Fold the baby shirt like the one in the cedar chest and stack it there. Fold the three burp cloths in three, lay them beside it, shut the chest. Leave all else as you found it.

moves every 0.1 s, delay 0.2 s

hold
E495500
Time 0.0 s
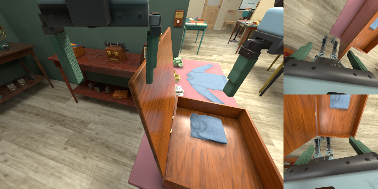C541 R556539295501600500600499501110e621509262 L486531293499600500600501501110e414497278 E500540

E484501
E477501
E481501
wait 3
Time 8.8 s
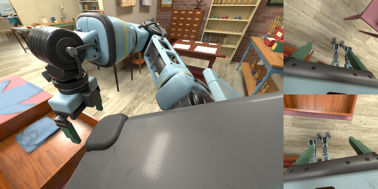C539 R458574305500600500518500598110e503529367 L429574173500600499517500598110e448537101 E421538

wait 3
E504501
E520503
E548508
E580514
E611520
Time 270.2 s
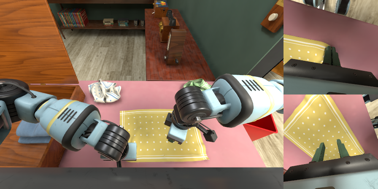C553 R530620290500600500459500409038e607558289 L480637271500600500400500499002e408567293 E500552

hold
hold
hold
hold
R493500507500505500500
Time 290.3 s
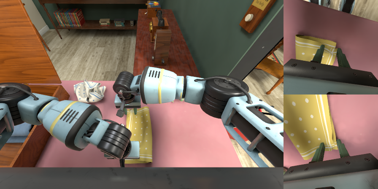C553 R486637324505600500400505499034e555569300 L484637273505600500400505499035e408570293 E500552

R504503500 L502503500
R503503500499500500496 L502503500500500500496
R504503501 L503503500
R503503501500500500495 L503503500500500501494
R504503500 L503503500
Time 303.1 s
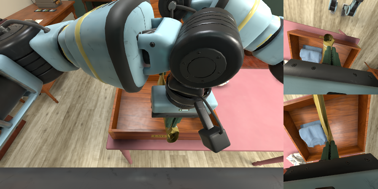C553 R518578335500600500400500499003e585539300 L517578284500600501400500499003e444537301 E500552

R500516537506500500500 L500516536
R500519532506500500500 L501520532
R501521528506500500500 L501523527
R501527523505500500500 L501528522
R502530519504500500500 L501532518
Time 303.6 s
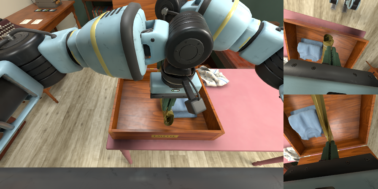C553 R518585351500600507400500499003e580542302 L517584300500600500400500499003e442542302 E500552

R501533514504500500500 L502535513499500500500e501516500
R501532510 L501535509e501516499
R500528505502500501500 L499530505e499515499
R498522502 L498524501e497512499
R496522500501500499500 L495523499500500499500
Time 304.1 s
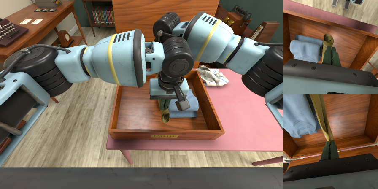C553 R519601360500599513400500498003e577549302 L518601309500600500400500498003e442550302 E500552

R494519500501500498500 L493522499500500498500
R490521500500500497500 L489523499500500498500
R486521500500500497500 L486522499500500497500
R484520500501501496500 L484521499500500496500
R483519500501501496500 L482521499500500496500
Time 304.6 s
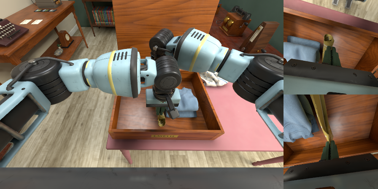C553 R516613360502599514400502498003e573555302 L515613310502600500400502498003e438557301 E500552

R482518500500500496500 L481520500500500496500
R481518500500500496500 L481519500500500497500
R480516500501500496500 L481516499500500497500
R481515500501500496500 L480515499500500496500
R481512500501500497500 L480513500500500496500
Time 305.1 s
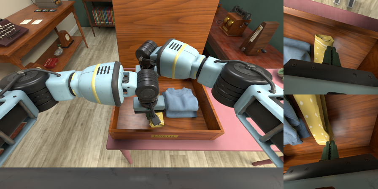C553 R507623360509599514400509499003e560559302 L506623309509600501400509498003e425564299 E500552

R481511500500500497500 L481512500499500497500
R482510500500500496500 L482510500499500497500
R483509500501501497500 L483508500500500497500e479501493
R489505500501500498500 L489505500
hold
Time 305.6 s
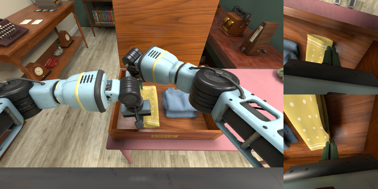C553 R496631360516598514401516499003e539563298 L495631309516599500401516498003e410568294 E500552

R501500501500500500500
hold
hold
hold
hold
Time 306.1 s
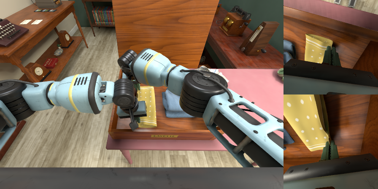C553 R494631360517598514401517499003e537563297 L493632309517599500401517499003e409568294 E500552

R497500500500500503517 L497499500500500503517
R494499500500500506535 L494499500500500506535
R492499500500500508500 L492499500500500507500
R489499499500499509522 L489499499500500508519
R487498499500499508500 L487498500500499508500
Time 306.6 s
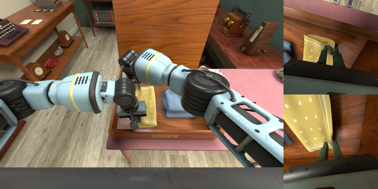C553 R493631360513598514401513499024e539563298 L492631309513599501401513499027e410567294 E500552

R487496500500500507500 L487496500500499507500
R490490500 L490491500499500505500
R494483500 L494484500
R498477498 L498477499
R501473497500499500500 L501473497
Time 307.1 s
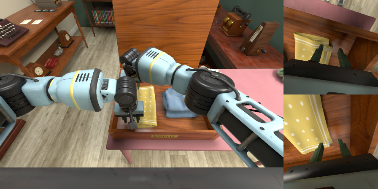C553 R487628360500599514400500499046e542562299 L485628309500600500400500498046e410563296 E500552

R503471497 L503471497
R503473498 L503473497
R502484498 L501483498
R500494499
hold
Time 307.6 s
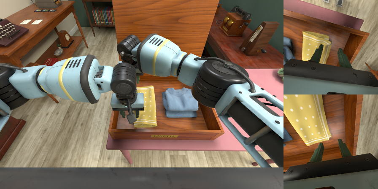C553 R487615359500599515400500498046e546556301 L486615308500600500400500498046e410557297 E500552

hold
R505487493498497500492 L496487498500496500492
R510474485497493499500 L491473496500492500500e490483499
R514467482497491499500 L489468496500490500500
R514471480496490499500 L488473496500489500500
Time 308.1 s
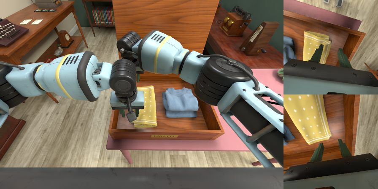C553 R488612357499599513400500496042e548554301 L485612307500600499400500496039e410555297 E500552

R516478480496489499500 L487481496500488500500
R518486478497487499500 L487488496500487500500
R520491478498486499500 L487492496500487500500
R522493478498485499500 L487493497500486500500
R524495478498483499500 L487494497499486500500
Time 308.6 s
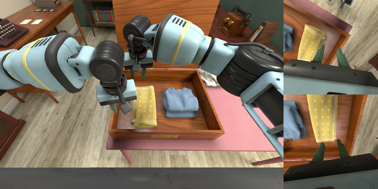C553 R496598347499600507403501476038e563548303 L479599305500600500403500475038e403548295 E500552

R526495478498483499500 L486494497499486500500
R527496478499484499500 L486495497500486500500
R528496478499483500500 L486496498500485500500
R530497479498483500500 L487496498500486501500
R531498480498484499500 L487497498500486501500
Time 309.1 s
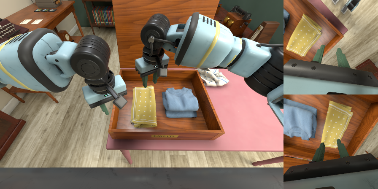C553 R511595334499600505416502446038e584548301 L471595303501600500415501448038e394547290 E500552

R531498480498485499500 L487498499499486500500e487495492
R531498480499485499500 L487498499499487500500
R531499481499485499500 L488498499500487500500
R531500482498486499500 L489499500500488500500
R530500484499487499500 L490499501500489500500
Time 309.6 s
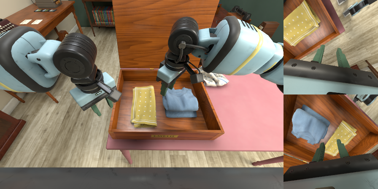C553 R528594323499600502436501423038e601549294 L464594302500600500431500427038e388545286 E500552

R528500486499488499500 L490500500500490500500
R517500491499493500500 L494500500500494500500
L498500500
R500500500
hold
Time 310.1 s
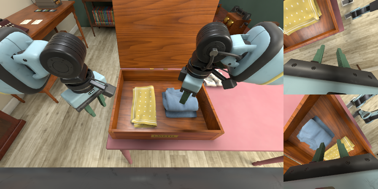C553 R540594316500600500451500413038e611549288 L459594302500600500444500417038e385545284 E500552

hold
B500499500
B501497500
B502494500
B502491500
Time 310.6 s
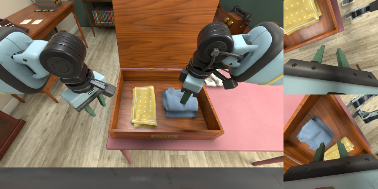C553 R540594316500600500451500413038e611549288 L459594302500600500444500417038e385545284 E500552

B502489500
B503487500
B504484500
B504482500
B504480500
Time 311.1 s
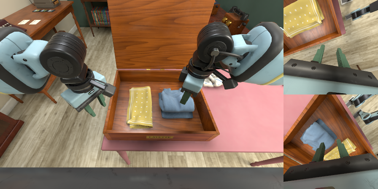C553 R541594316500600500451500413038e612549288 L459594302500600500444500417038e385545284 E500552

B505478500
B506475500
B506473500
B506472500
B507470500
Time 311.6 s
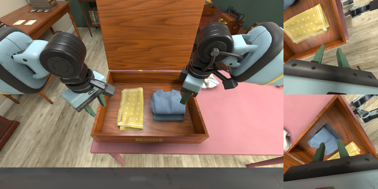C553 R541594316500600500451500413038e610549287 L459594302500600500444500417038e384545284 E500552

B507469499
B507467499
B508465500
B508464500
B508463500
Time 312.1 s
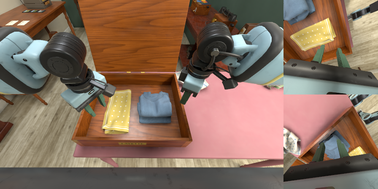C553 R540594316500600500451500413038e610549287 L459594302500600500444500417038e383545284 E500552

B509463500
B509462500
B509461500
B509460500
B509460500
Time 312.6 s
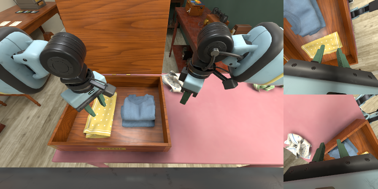C553 R540594316500600500451500413038e609549287 L459594302500600500444500417038e383545283 E500552

B509459499
B509459499
B509460500
B509460500
B509460500
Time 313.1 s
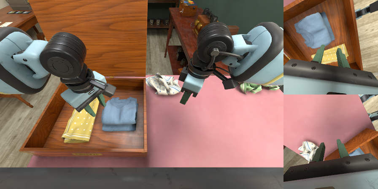C553 R540594316500600500451500413038e609549287 L459594302500600500444500417038e383545283 E500552

B509461500
B509462500
B509463500
B508464500
B508465500
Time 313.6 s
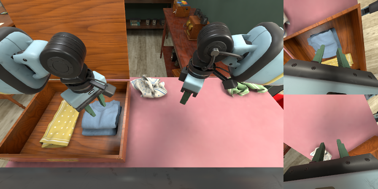C553 R540594316500600500451500413038e609549287 L459594302500600500444500417038e383545283 E500552

B508466499
B507467499
B507468500
B507470500
B506473500
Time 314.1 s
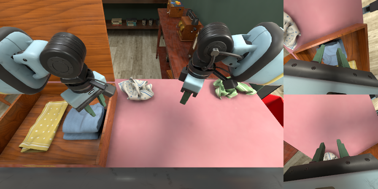C553 R540594316500600500451500413038e610549287 L459594302500600500444500417038e383545283 E500552

B505475500
B505476500
B505478500
B505480500
B504483500
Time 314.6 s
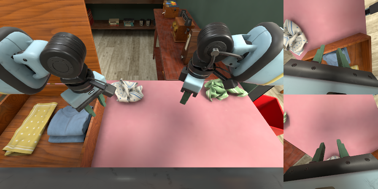C553 R540594316500600500451500413038e611549288 L459594302500600500444500417038e385545284 E500552

B503485500
B503488500
B503490500
B502492500
B501494500
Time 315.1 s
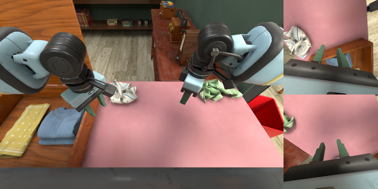C553 R540594316500600500451500413038e611549288 L459594302500600500444500417038e385545284 E500552

hold
hold
hold
hold
hold
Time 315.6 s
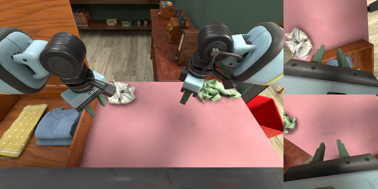C553 R540594316500600500451500413038e611549288 L459594302500600500444500417038e385545284 E500552

hold
L503504512500503500500
L507508525500507500500
L509511531500509500500
L510512533500510500500
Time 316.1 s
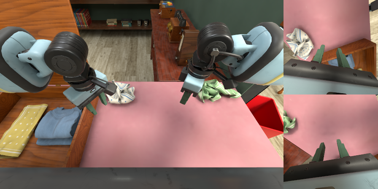C553 R540594316500600500451500413038e612549288 L460595306500600500441500419038e386546285 E500552

L510512535501510500500
L510512537501510500500
L511513537501510500500
L511513537500510500500e522502511
L510512536501510500500
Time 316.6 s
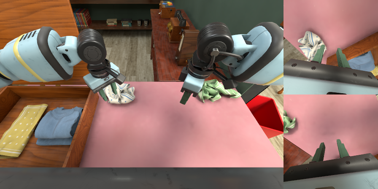C553 R540594316500600500451500413038e611549288 L466602326500600500426500433038e397550292 E500552

L510511534501510500500
L509512531501509500500
L508509528501508500500
L505505517
hold
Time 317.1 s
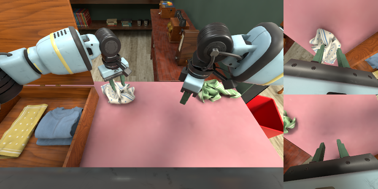C553 R540594316500600500451500413038e611549288 L470608343500600500416500445038e408552296 E500552

hold
hold
R488502502502497500500 L494498496500498500500
R477504505505494499500 L487495492500495500500
R470505506506493499500 L483493490500493500500
